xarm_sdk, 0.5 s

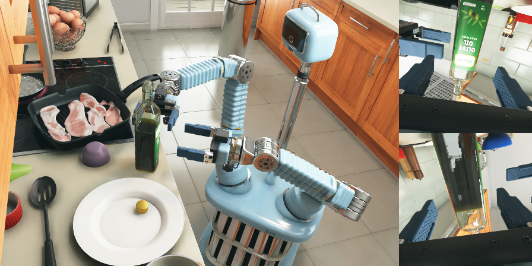R 488 -309 1033, 95 30 0, -30 95 1, 94. L 507 -190 1037, 30 -95 0, 95 30 0, 94. Camera 1199 140 1670, -72 -30 -62, -45 89 10
right.set_servo_cartesian([487.9, -309.4, 1033.5, 79.3, 89.5, 96.9])
right.set_gripper_position(850)
left.set_servo_cartesian([507.5, -190.0, 1036.7, -3.7, 89.9, -76.0])
left.set_gripper_position(850)

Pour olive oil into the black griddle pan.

right.set_servo_cartesian([556.9, -287.2, 1033.1, 67.3, 89.4, 84.8])
